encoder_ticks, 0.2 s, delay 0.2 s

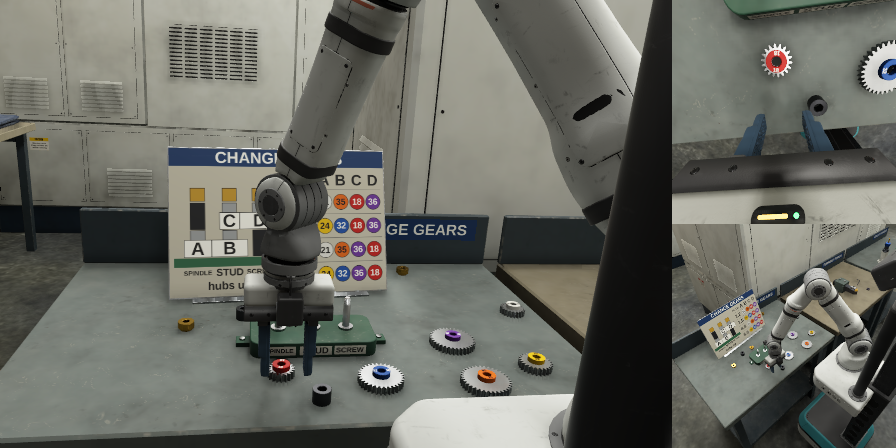R joints -46 31 126 0 23 47, 346 301 917, -1 -1 -100, -2 -100 1, 45. Torso joints 572. Base. Camera -316 355 1306, 95 -16 -28, -15 -99 6
1520,2398,3484,2051,2315,2586,45,572,0,0,2048

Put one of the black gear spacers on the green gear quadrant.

1530,2393,3495,2053,2309,2574,45,572,0,0,2048
